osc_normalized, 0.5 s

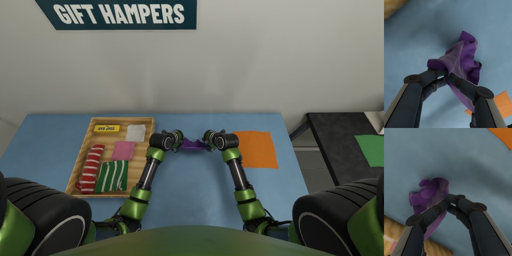R 457 -89 154, 8 7 -99, -78 -62 -11, 0, tips 0 -7 146, 12 5 148, -12 4 147. L 456 71 154, 7 -8 -99, 79 -61 10, 0, tips 0 6 142, 12 -7 144, -12 -8 144. Base. Head 0 60. Camera 99 0 989, 50 0 -87, 0 -100 0

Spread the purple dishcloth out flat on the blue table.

[-0.308, -0.002, -0.245, 0.078, -0.042, 0.027, 1.00, 0.000, 0.000, 0.000, 0.000, 0.000, 0.000, 0.000, 0.000, 0.000, -0.305, 0.001, -0.247, -0.078, -0.043, -0.029, 1.00, 0.000, 0.000, 0.000, 0.000, 0.000, 0.000, 0.000, 0.000, 0.000, 0.000, 0.000, 0.000, 0.000, 0.000]
